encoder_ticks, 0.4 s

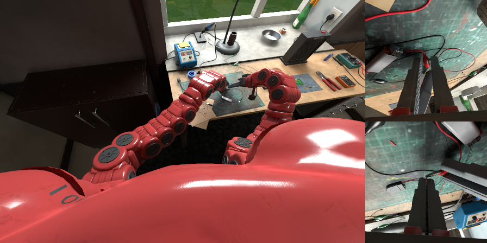R joints 23 13 27 23 81 -34 -2, 610 -399 21, 56 23 -79, 1 96 29, 1. L joints -1 21 -30 8 -17 -22 -27, 596 -358 12, 33 -55 -77, 94 27 21, 15. Torso joints 505. Camera 146 -14 589, 44 -8 -89, -18 -98 0
2315,2197,2353,2315,2967,1667,2021,1,2031,2292,1711,2140,1852,1792,1736,15,505

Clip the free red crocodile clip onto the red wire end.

2318,2196,2353,2316,2969,1668,2024,0,2031,2293,1712,2140,1856,1793,1736,19,505
